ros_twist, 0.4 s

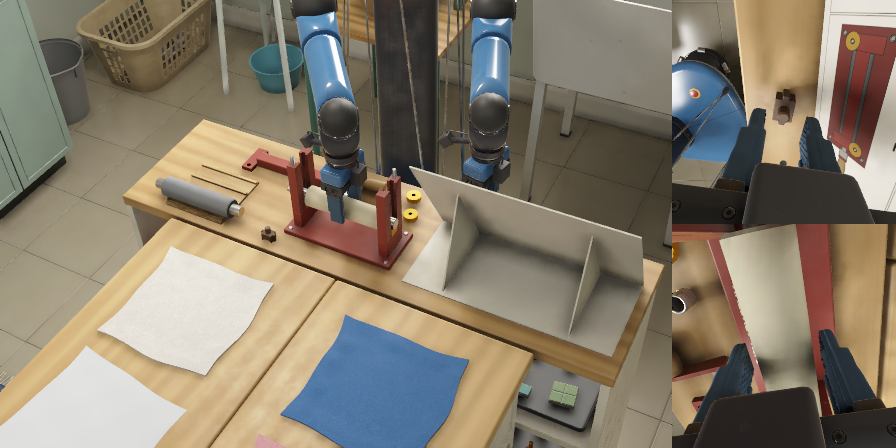R 601 -59 80, 0 0 -100, 93 -37 0, 58. L 543 218 59, 0 0 -100, 84 -54 0, 31. Base. Camera 1963 204 1342, -71 -15 -69, -14 99 -7

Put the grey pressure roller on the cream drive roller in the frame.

right_twist: {linear: {x: 0.001, y: -0.004, z: 0.089}, angular: {x: 0.00, y: -0.01, z: 0.00}}
right_gripper: {position: 0.062}
left_twist: {linear: {x: 0.000, y: 0.000, z: 0.000}, angular: {x: 0.00, y: 0.00, z: 0.00}}
left_gripper: {position: 0.031}
cmd_vel: {linear: {x: 0.000, y: 0.000}, angular: {z: 0.000}}
